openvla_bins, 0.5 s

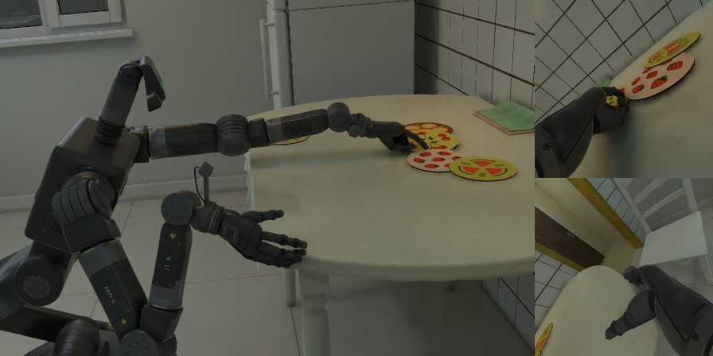R 44 105 1232, 91 2 42, 35 51 -79, 96, tips 15 -12 123, 21 106 124, 4 106 125, -13 107 122, -28 104 102. L 391 -61 1748, 52 80 30, -85 49 18, 0, tips 33 -78 94, 29 -110 121, 5 -40 64, -10 -38 59, -22 -38 54. Camera 1333, -8 -93 -35

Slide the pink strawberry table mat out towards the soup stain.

128 128 128 128 128 128 255 128 128 128 128 128 128 128 128 128 128 128 128 128 128 128 128 136 113 129 134 130 0 128 128 128 128 128 128 128 128 128 128 128 128 128 128 128
